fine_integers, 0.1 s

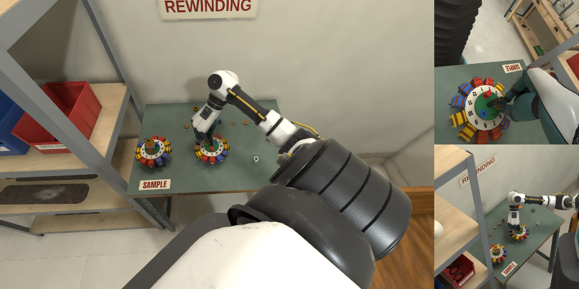R 378 -335 927, 1 1 -100, 3 100 1, 0, tips 14 40 125, 17 49 125, 6 43 72, -10 40 64, -21 39 57. Base. Head -45 55. Camera 36 -50 1528, 40 -40 -82, -71 -71 0
37829,-33506,92698,435,31320,166,0,1361,3956,12478,1696,4908,12486,631,4335,7156,-1020,4044,6353,-2136,3936,5714,0,0,0,-7840,9652

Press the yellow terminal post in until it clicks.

37871,-33774,92538,528,31354,-17,51,1661,5556,11978,1896,3708,12086,633,4318,7010,-1020,4144,6153,-2101,3933,5673,3,-30,2,-7837,9652
